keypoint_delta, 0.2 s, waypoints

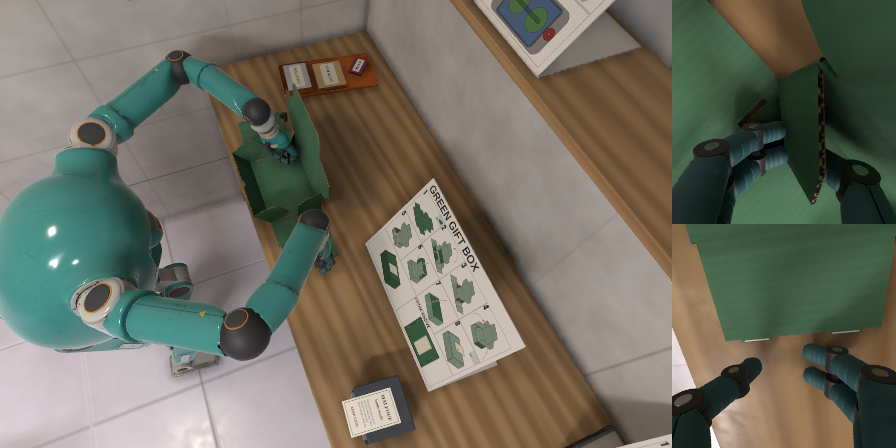R -33 1105 455, -4 100 -4, 95 5 30, 36, tips 0 -28 146, 12 24 147, -12 25 147. L -116 1112 827, 29 95 7, 87 -23 -43, 0, tips 0 11 146, 12 -6 145, -12 -3 143. Base. Camera 1979, 3 88 47, 100 -3 0

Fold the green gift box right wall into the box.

R500508506505500502497500499t500503500i500500500m500500500 L503515500496502502496502502t500488495i500505499m500502501 B500500500
